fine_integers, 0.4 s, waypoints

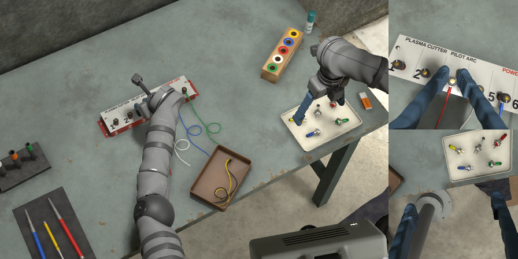R 469 -369 234, 0 0 -100, 0 -100 0, 124. L 804 27 60, 57 11 -82, 18 -98 0, 15. Camera -113 305 1624, 43 -21 -88, -45 -89 0
46897,-36931,23415,31404,-12,10,12400,80357,2689,6027,-29274,-2673,-9267,1497

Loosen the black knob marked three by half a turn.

46954,-36960,23378,31417,-16,8,12400,80316,2568,6020,-28801,-4433,-9082,8
